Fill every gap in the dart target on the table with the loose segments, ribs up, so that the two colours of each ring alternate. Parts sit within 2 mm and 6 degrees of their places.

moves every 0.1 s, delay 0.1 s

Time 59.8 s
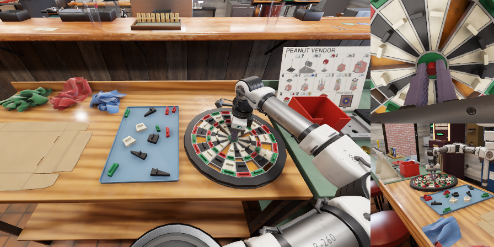C544 R552627358501600500532500595012e584573275

hold
hold
hold
hold
R500490500500500500490
R497481501
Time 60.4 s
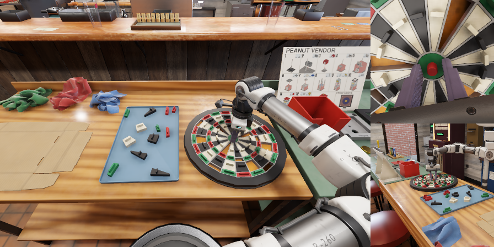C544 R552627358501600500532500595028e584573275

R487479507500502500500
R474482514500504500500
R457487522500505500500e484494536
R443492528500506500500
R437497532500507500500
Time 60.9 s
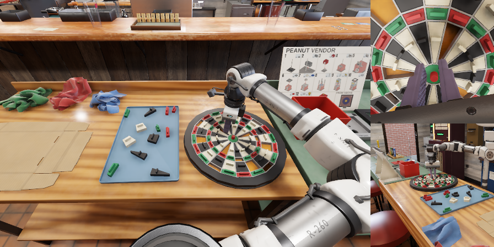C544 R538618366501600500537500593018e578568289

R436499532500508500500
R436500532500507500500
R436500532501507500500
R437501532501507500500
R437501532501507500500
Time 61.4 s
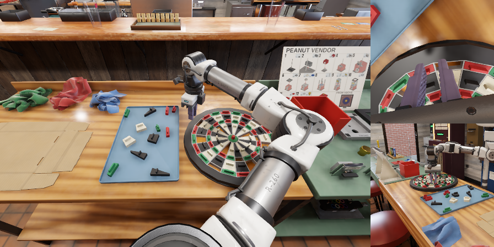C544 R507617382501600500549500587018e561566311

R437503532501507501500
R437505532500507501500
R438507532500507500500
R442508530501507500500
R458508522501505500500
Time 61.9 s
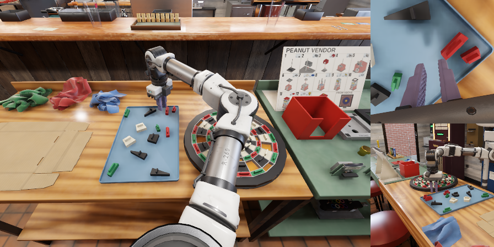C544 R470619401501600499561500579018e523567333

R476505513501503500500
R491503506
R497501502
hold
hold
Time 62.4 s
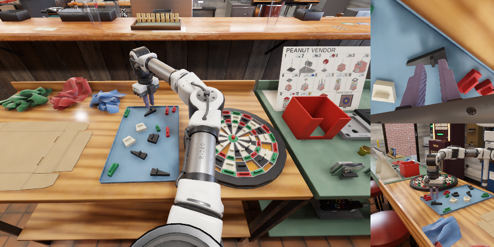C544 R460621406501600500564499577018e515568335

R501500500
hold
R501500500
R502500500
hold
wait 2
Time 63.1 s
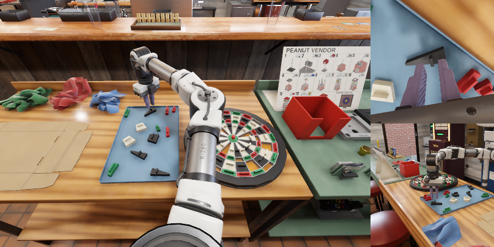C544 R461621406501600501564499577018e516568335

R500509500
R500516500
R500516500
R500509500500500500482
R500505500
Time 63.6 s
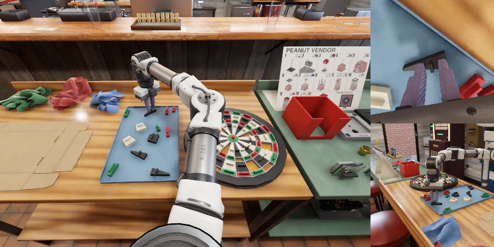C544 R461626406501600500564499577018e516570335

hold
hold
hold
hold
hold
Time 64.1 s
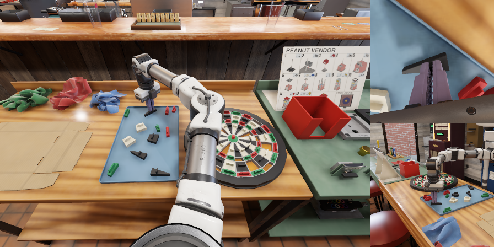C544 R461627406501600500564499577004e516571335

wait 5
R499500499
hold
R500500500
hold
R500498500
R500488500
R502476499500499500500
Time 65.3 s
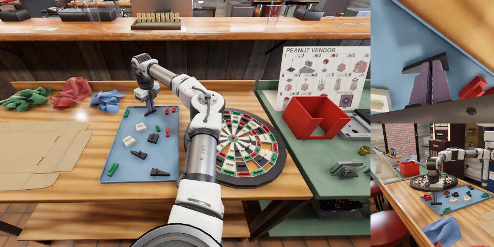C544 R461625406501600500564499577004e516570335

R514472494500493500500
R528475489500486500500
R546482482500478501500
R559489477500472501500e560500478
R566495474500470500500
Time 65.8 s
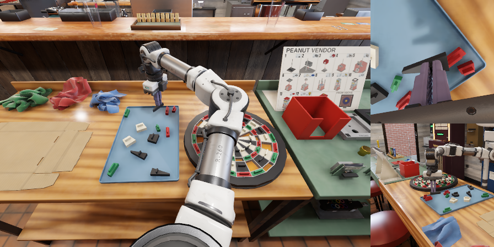C544 R476615400500600501543499590004e528565331

R567499473499470500500
R567500473499470500500
R567501473499470500500
R567504473499470499500
R567507474500470499500
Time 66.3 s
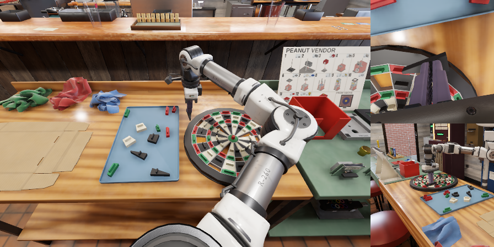C544 R511614385500600500488500599004e559567313

R565508474500470500500
R560508476499472500500
R544507483499479499500
R526506490500486499500
R511503495500493499500
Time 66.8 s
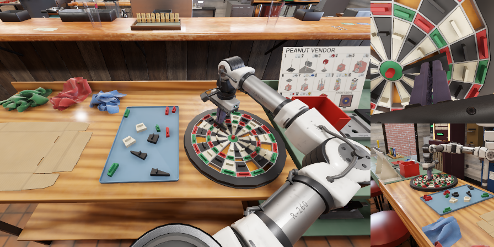C544 R541619372500600500443500582004e577571291

hold
R500500500
hold
R500501501
R500508501
R500515500
